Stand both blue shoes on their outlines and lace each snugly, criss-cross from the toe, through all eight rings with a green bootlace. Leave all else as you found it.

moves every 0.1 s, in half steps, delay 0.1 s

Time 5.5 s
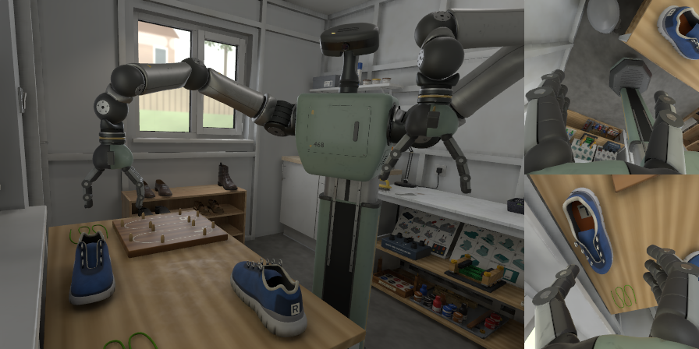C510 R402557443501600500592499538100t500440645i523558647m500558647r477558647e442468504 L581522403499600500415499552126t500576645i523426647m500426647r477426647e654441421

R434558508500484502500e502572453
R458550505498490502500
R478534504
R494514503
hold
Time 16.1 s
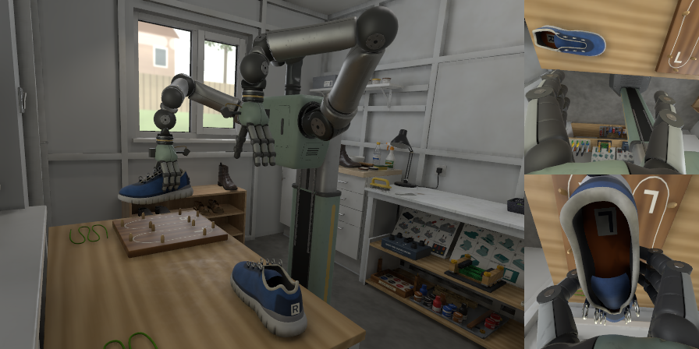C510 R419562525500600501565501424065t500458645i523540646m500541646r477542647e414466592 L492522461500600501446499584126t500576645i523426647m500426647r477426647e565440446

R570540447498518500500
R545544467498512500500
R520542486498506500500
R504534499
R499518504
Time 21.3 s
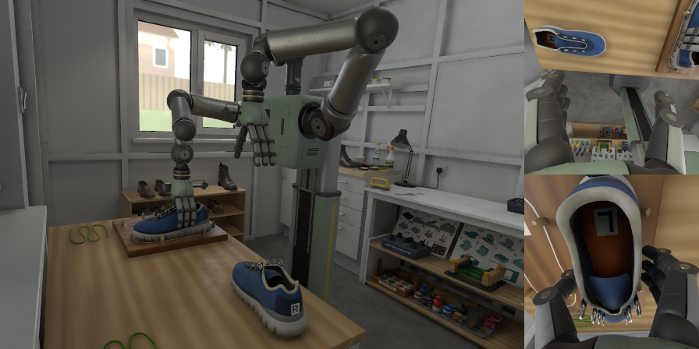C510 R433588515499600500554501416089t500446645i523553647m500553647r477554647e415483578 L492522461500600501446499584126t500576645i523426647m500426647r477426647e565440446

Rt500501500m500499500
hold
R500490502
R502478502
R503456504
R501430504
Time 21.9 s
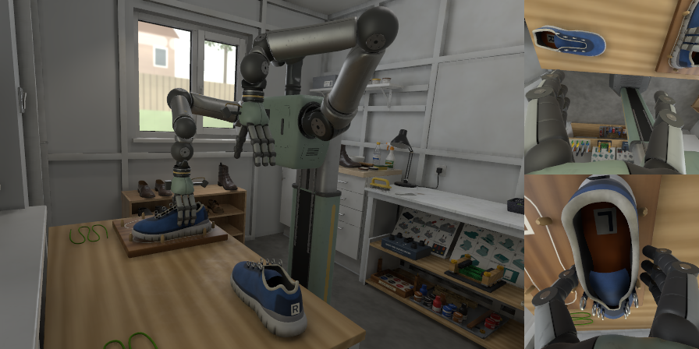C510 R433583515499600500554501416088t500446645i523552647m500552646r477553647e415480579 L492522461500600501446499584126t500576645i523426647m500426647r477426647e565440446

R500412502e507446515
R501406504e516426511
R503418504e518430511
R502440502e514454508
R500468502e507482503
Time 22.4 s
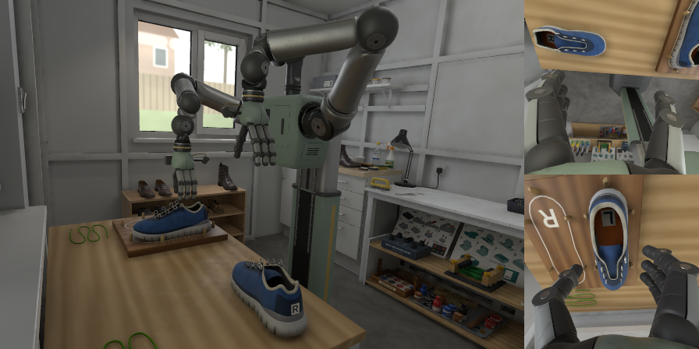C510 R433562515499600500554501416088t500446645i523552647m500552646r477553647e418464583 L492522461499600501446499584126t500576645i523426647m500426647r477426647e565440446

R498484502
hold
hold
hold
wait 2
R502500502
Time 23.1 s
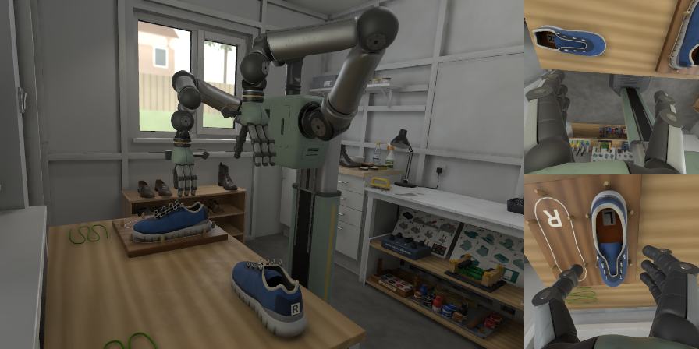C510 R433560515499600500554501416088t500446645i523552647m500552646r477553647e418463583 L492522461500600501446499584126t500576645i523426647m500426647r477426647e565440446

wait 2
R500498502
hold
Lt500499500i500502500m500502500r500502500
R499496508500494498500 L504504497500494500500t500495500i500505500m500505500r500505500
R499492516500484498500 L506510491500488500500t500492500i500508500m500508500r500508500
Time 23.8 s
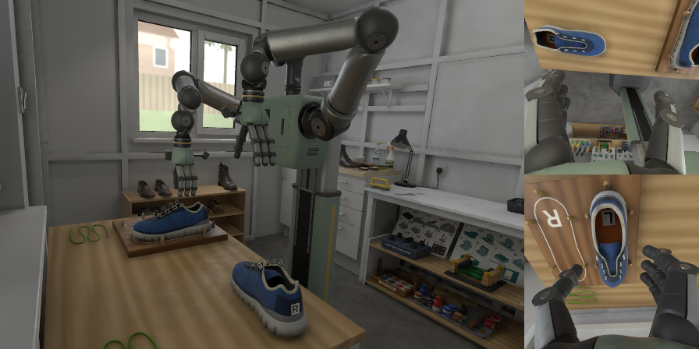C510 R433560515500600500555501417088t500446645i523552647m500552646r477553647e418463584 L492523461499600501445499583126t500574645i523428647m500428647r477428647e565441446

R498484533500468500500 L512520477500476500500t500489500i500510500m500510500r500510500
R496476547500450500500 L516532465500462500500t500490500i500510500m500511500r500511500
R493468562500432500500e498466559 L523546447498446500500t500491500i500504500m500504500r500504500
R493462574500420500500e501462573 L529558436498434500500i500504500m500504500r500504500
R492460581500414500500e502466581 L532564427498428500500t500501500i500503500
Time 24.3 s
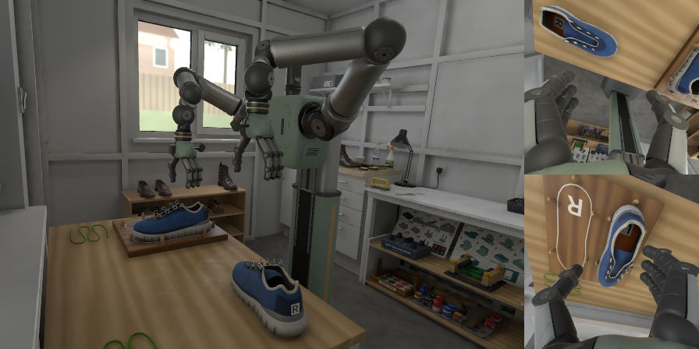C510 R431554529500600500589500454088t500446645i523552647m500552646r477553647e417456598 L497533448499600501416499554104t500561646i523439647m500439647r477439647e570450440

R491458583500410500500e505470584 L533568423498424498500t500501500
R490460581500410500500e509474584 L533568423498422498500t500499500
R492462579500412500500e513478581 L531568423498422500500t500497500i500502500m500502500r500502500
R494466568502424500500e513484571 L531566425498424500500t500500499i500500499m500500499r500500499
R494472556502440500500e514488554 L529564434498430500500t500499500i500501500m500500499r500500499
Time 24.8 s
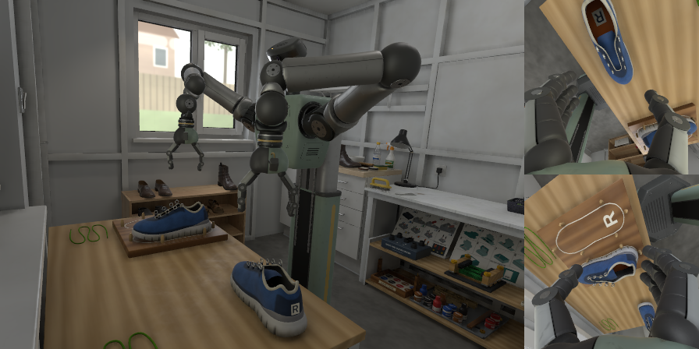C510 R429543549500600499595500532088t500446645i523552647m500552646r477553647e420449621 L505553427500600501401500484101t500560646i523443647m500442647r477442647e577465434

R495480540500456500500 L521562447498444500500t500494500i500503500m500503500r500503500
R498488525500472500500 L516556463498460500500t500499499i500499500m500500501r500500501e500542488
L510544476498476498500i500499500e498538488
R499498506 L506532487m500499500r500499500e501528492
R501498504500500500500 L503516495498500500500e499516496
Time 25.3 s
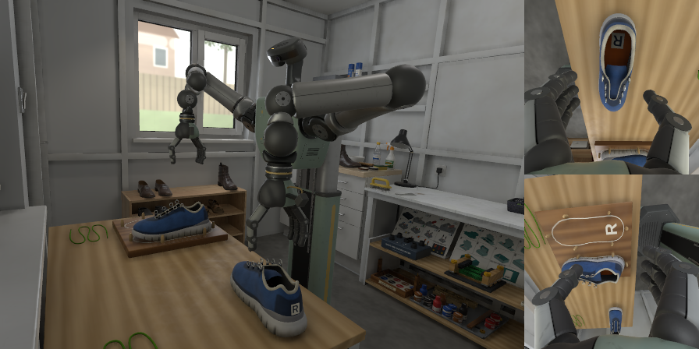C510 R428540555501600500585500553088t500446645i523552647m500552646r477553647e422448628 L509568416500600500412500453100t500559645i523442647m500442647r477442647e578476431

Lt500501500
hold
R500500502
hold
hold
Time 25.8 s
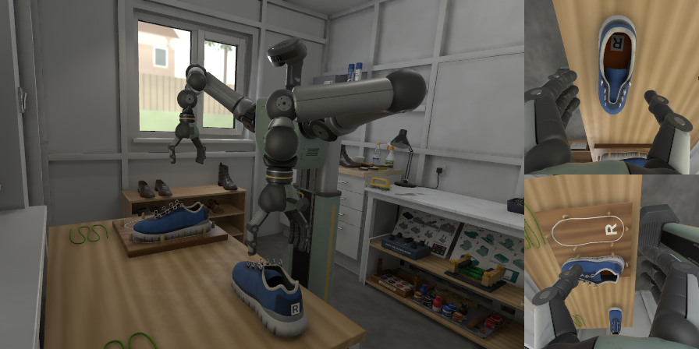C510 R428540555501600499585500553088t500446645i523552647m500552646r477553647e422448628 L509568416500600500412500453100t500560645i523442647m500442647r477442647e578477431

hold
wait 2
L501496506
hold
hold
L502496502
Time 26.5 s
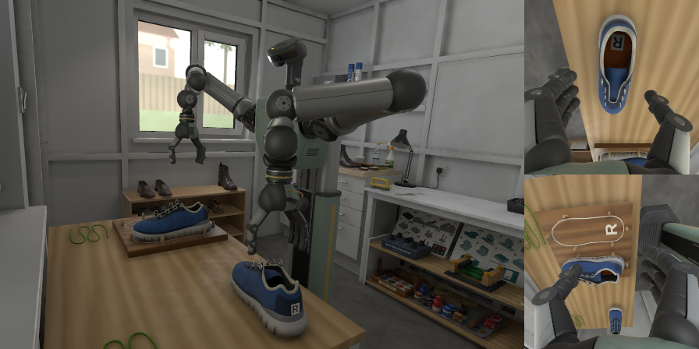C510 R428540555501600499585500553088t500446645i523552647m500552646r477553647e422448628 L509567417500600500412500453100t500560645i523442647m500442647r477442647e579477431

hold
L500504502t500496500i500503500m500503500r500503500
L496516501t500494500i500505500m500505500r500505500e493510495
L494534499m500505500r500505500e486518492
L493554497500498500500i500505500m500505500r500505500e482524491
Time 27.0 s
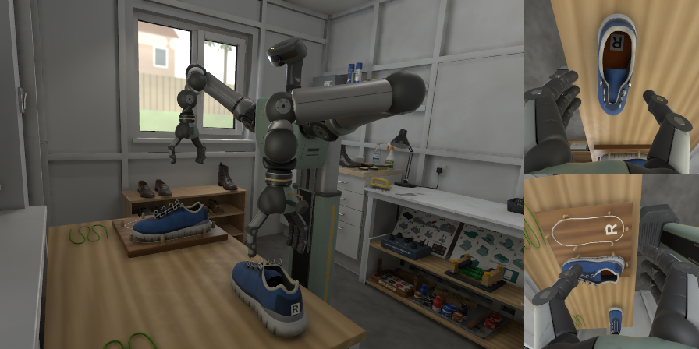C510 R428540555501600499585500553088t500446645i523552647m500552646r477553647e422448627 L509571416500600500412500453093t500556645i523446647m500446647r477446647e578479430

L493562497i500504500m500504500r500504500e482528491
L496560501t500498500e486528492
L496554503t500497500e484528493
L498548502t500499501i500502500m500502500r500502500e487528494
L500544502500500502500t500494501i500504500m500504500r500504500e489524496
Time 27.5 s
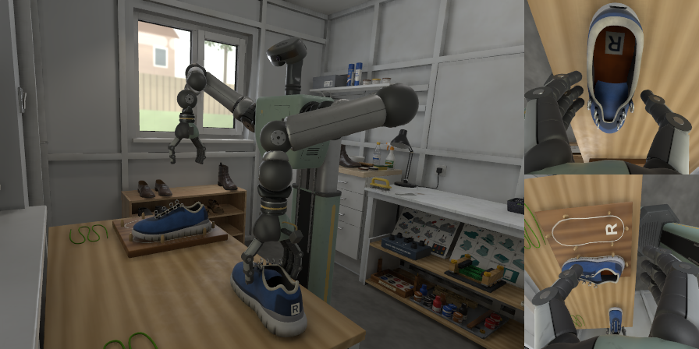C510 R428540555501600499585500553088t500446645i523552647m500552646r477553647e422448627 L507587415500600500412500452086t500553645i523450647m500450647r477450647e574487428

L500536502t500498500i500501500m500501500r500501500e491518497
L502524502i500499500m500499500r500499500e496514499
hold
hold
L501496504
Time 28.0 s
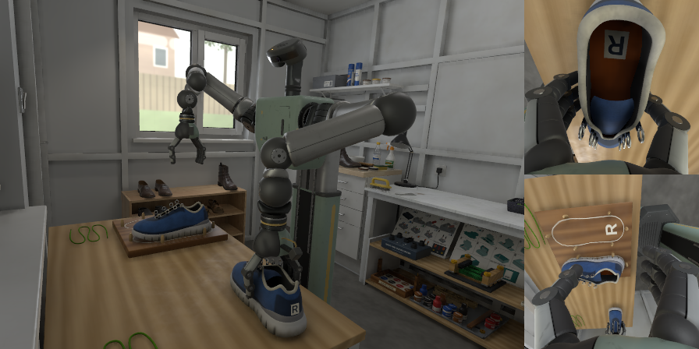C510 R428540555501600499585500553088t500446645i523552647m500552646r477553647e422449628 L508593415500600500412500452084t500551645i523450647m500450647r477450647e573490428

Lt500497500i500504500m500504500r500503500
Lt500494500i500507500m500507500r500507500
Lt500490500i500510500m500510500r500510500
L500498502t500490500i500511500m500512500r500501500
Lt500499500i500501500m500501500r500502500
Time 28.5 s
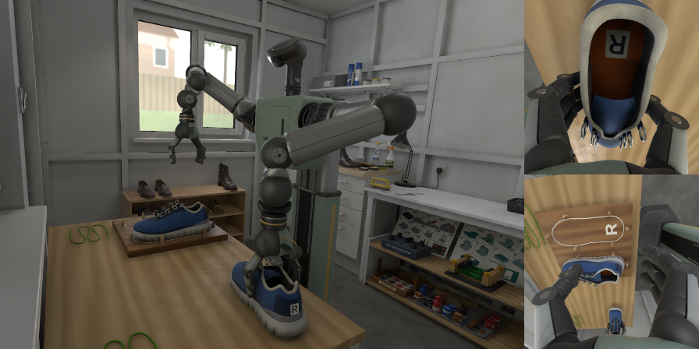C510 R428540555501600499585500553088t500446645i523552647m500552646r477553647e422449628 L508593416500600500412500452075t500548645i523456647m500456647r477454647e573490428

Lt500488500i500505500m500505500r500507500
Lt500476497i500510499m500510499r500513499
Lt500472496i500513499m500514499r500514499
Lt500471494i500517498m500517498r500517498
Lt500472494i500518498m500518498r500518498
Lt500472494r500518498
Lt500473495
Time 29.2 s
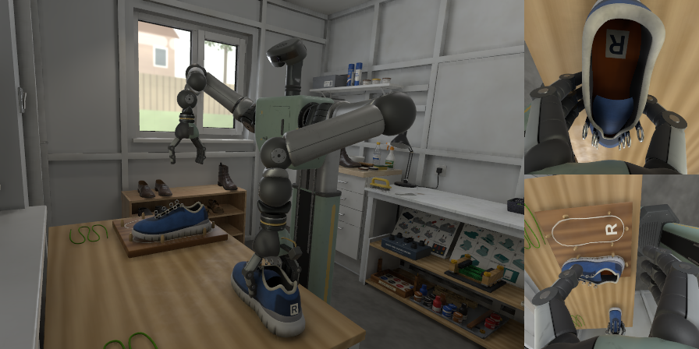C510 R428540555501600499585500553088t500446645i523552647m500552646r477553647e422449628 L507593415500600500412500452066t500543644i523460646m500460646r477458646e573490428

hold
L500490502
L500476502
L500450502500498500500
L500418502500494500500
L498400502498494500500
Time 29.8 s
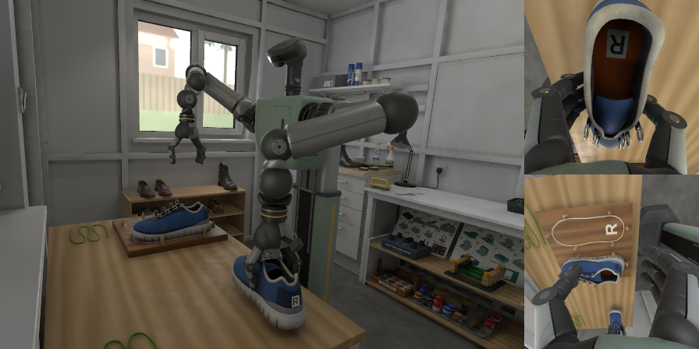C510 R428540555501600500585500553088t500446645i523552647m500552646r477553647e422449628 L508584415500600500413500451066t500543644i523460647m500460646r477459646e576488429

L501404504498496500500
L501412504500496500500e499466504
L499416504502494500500e495444507
L498412502500494500500e492428512
L499412504500494500500e493426516
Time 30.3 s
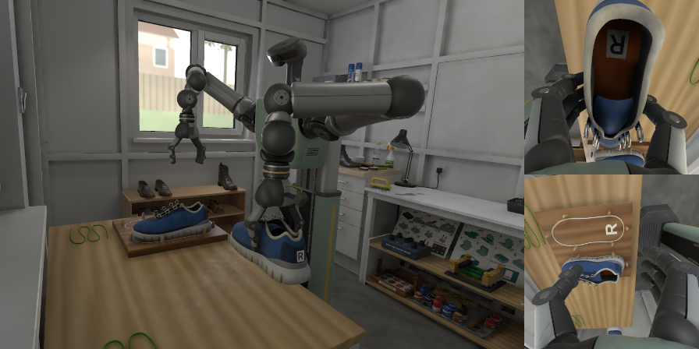C510 R428540555501600500585500553088t500446645i523552647m500552646r477553647e422448628 L507560416499600500415500447066t500543644i523460647m500460646r477459646e578477431

L493422518500488500500e489432516
L483440531500478500500e482450511
L469464552500468500500e471462507
L456484571500456500500e458468504
L447494589500448500500e445470502
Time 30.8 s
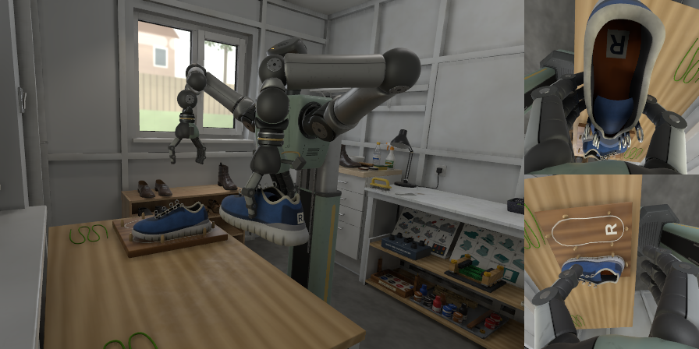C510 R428540555501600500585500553088t500446645i523552647m500552646r477553647e422448627 L501547426500600500431500427066t500543644i523460646m500460646r477459646e573464434

L440496598500442500500e436470503
L446496593500446500500e434474506
L453496580500452500500e440480505
L466496559500464502500e456486504
L478498536500478502500e470492503
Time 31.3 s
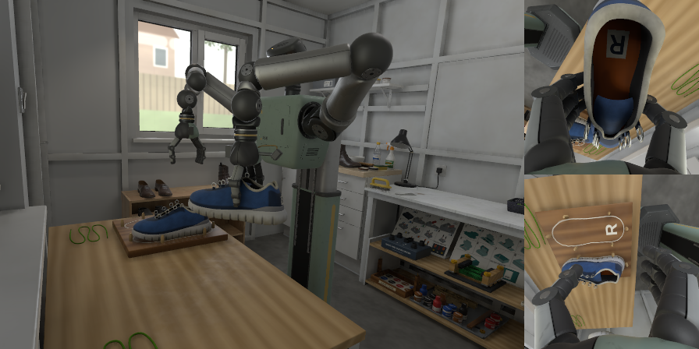C510 R428540555501600499585500553088t500446645i523552647m500552646r477553647e422448627 L487547448501600500470500405065t500543644i523460647m500460646r477459646e557457435

L491498518500488502500e484496503
L497496507
hold
hold
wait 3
L502496500
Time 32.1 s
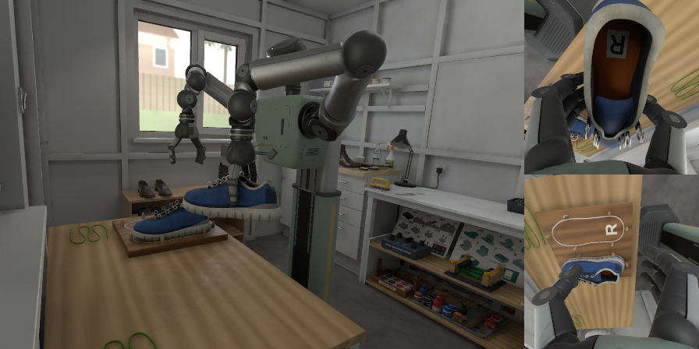C510 R428540555501600499585500553088t500446645i523552647m500552646r477553647e422448628 L486547450500600500475500403065t500543644i523460647m500460646r477459646e556457435

hold
hold
hold
B500498498
B500488488
B499472473
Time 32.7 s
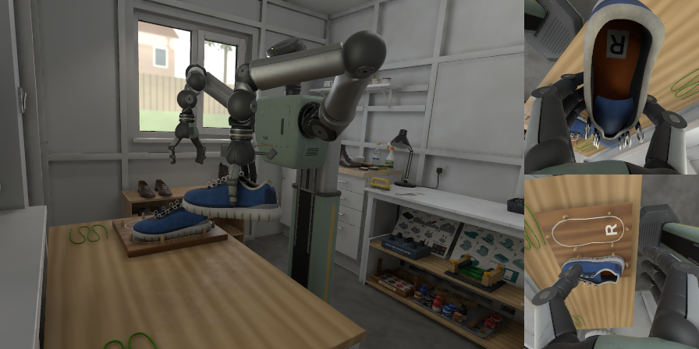C510 R427540557500600500585500552088t500446645i523552647m500552646r477553647e422448630 L484548451500600500474500404065t500543644i523460646m500460646r477459646e553457437

B499460462
B499457460
B499464466
B499481482
hold
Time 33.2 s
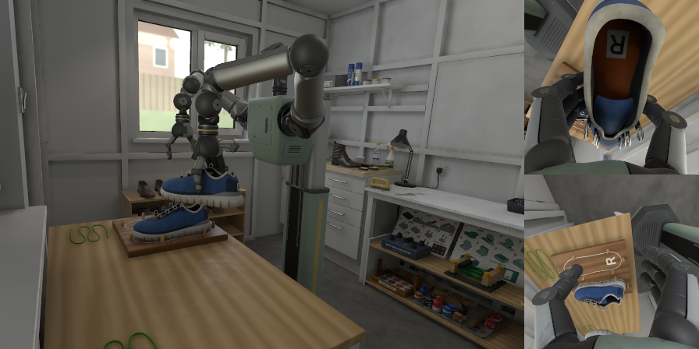C510 R415541591501600498591500541088t500446645i523552647m500552646r477553647e420448661 L458546479501600499462499408065t500543644i523460647m500460646r477459646e527457452

hold
hold
hold
hold
hold
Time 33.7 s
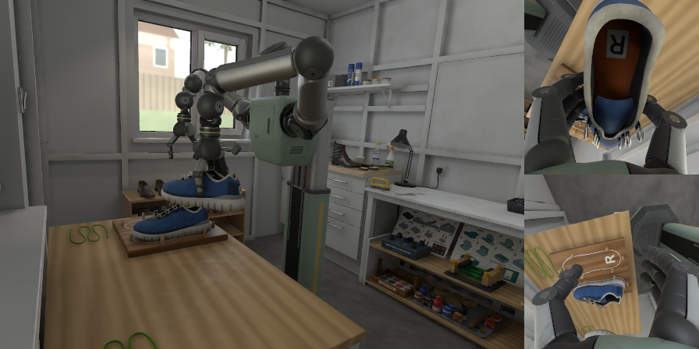C510 R417541587501600499591500542088t500446645i523552647m500552646r477553647e421448660 L461547475500600500463500407065t500543644i523460647m500460646r477459646e528457451

hold
hold
hold
R495498515 L494498511500496500500
R484500537 L481496532500490500500
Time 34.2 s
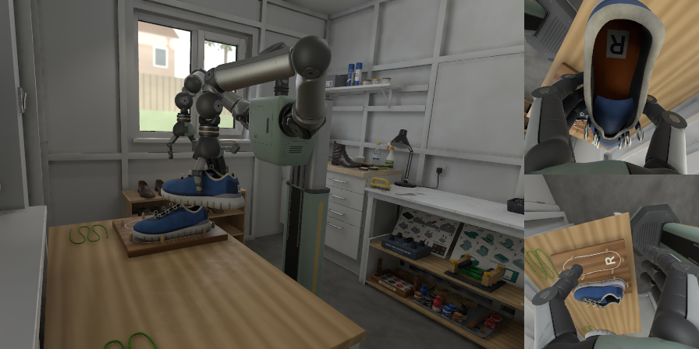C510 R416540589500600500591500542088t500446645i523552647m500552646r477553647e421449661 L460548476500600500465500406065t500543644i523460647m500460646r477459646e527457452

R470500568 L464494559498480500500
R458500593 L447494581498470502500
R450498609e531522582 L436496597500464502500e406482543
R449500611502498502500e540512574 L431498604500462502500e398482553
R450498607e536518567 L431498604500460502500e397488559
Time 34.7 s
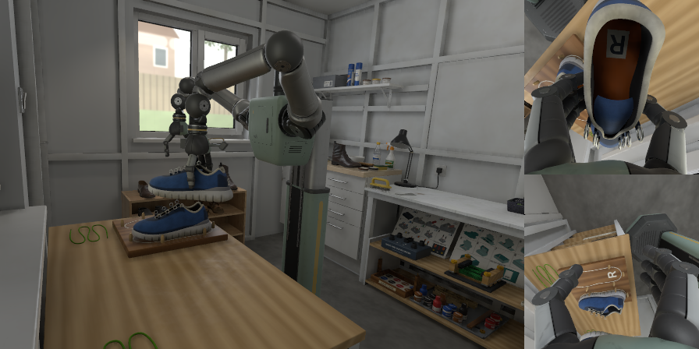C510 R405540611501600499591500542088t500446645i523552647m500552646r477553647e428454681 L445547497500600499490499400065t500543644i523460647m500460646r477459646e506452461

R455498598e529528558 L431496604500458502500e400496565
R468498573 L431496602500460502500e407502570
R482498544 L431498602500460502500e412506575
R491496520 L431498604500460502500e415510582
L435498599500460502500e424514585
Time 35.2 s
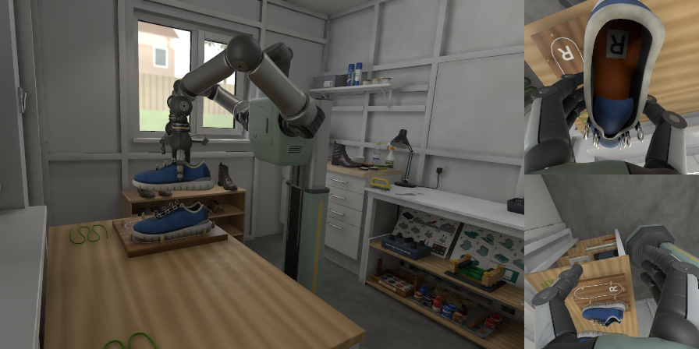C510 R396540628500600499590500543088t500446645i523552647m500552646r477553647e433460692 L426547526500600499528499404065t500543644i523460647m500460646r477459646e481453481

L436502595500462502500e430518586
L439510590501464504500e437516591
L457540567501474504500e451528568
L475572539500484502500e460546540
L490592512e466560516
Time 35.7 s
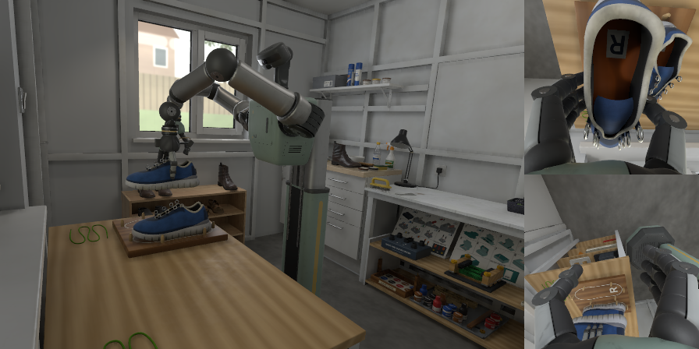C510 R396540629500600500591500543088t500446645i523552647m500552646r477553647e433460691 L411559547500600499554499416065t500543644i523460646m500460646r477459646e465460501

L500598498e474560503
L505580495e482550499
L504550499e488532502
L504520501
hold
